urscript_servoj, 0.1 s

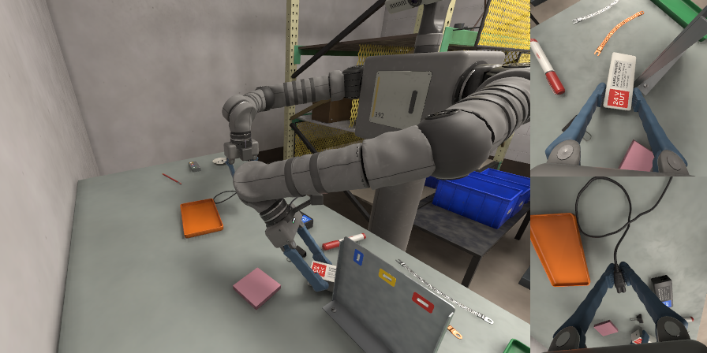R joints 78 35 -83 95 -135 110 110, 550 -153 84, 0 1 -100, -100 -6 0, 4. L joints 83 18 -108 69 -136 137 136, 500 209 31, -44 43 -79, 70 72 0, 49. Camera 779 534 450, -37 -83 -41, -91 41 -1
servoj([1.3668, 0.6090, -1.4545, 1.6525, -2.3531, 1.9176, 1.9241]) # right
rq_move(247) # right
servoj([1.4516, 0.3196, -1.8770, 1.2125, -2.3714, 2.3844, 2.3750]) # left
rq_move(155) # left

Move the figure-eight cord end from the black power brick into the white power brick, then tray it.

rq_move(255) # right
servoj([1.5320, 0.3124, -1.8969, 1.3322, -2.3650, 2.4284, 2.3529]) # left
rq_move(175) # left
